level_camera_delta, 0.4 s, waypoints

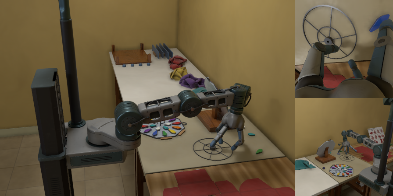R 379 833 1286, -18 97 -16, 65 -1 -76, 49, tips 0 -34 157, 121 0 141, 0 34 158, -124 0 138. Base. Camera 884, 0 42 91, 100 0 0

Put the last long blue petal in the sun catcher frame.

R551487540504555482501t500500500i502500497m500500500r500500500 B500500500
